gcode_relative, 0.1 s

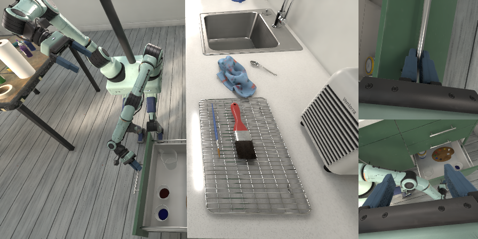R 279 -35 861, 11 74 -66, 99 -14 0, 94. L 477 57 204, 49 62 -62, 0 -71 -71, 12. Camera 867 396 1222, -61 -7 -79, -2 100 -7

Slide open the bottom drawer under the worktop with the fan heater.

T2 G91 G1 X0.0 Y0.0 Z0.0 A0.0 B0.0 C0.0 S0.0
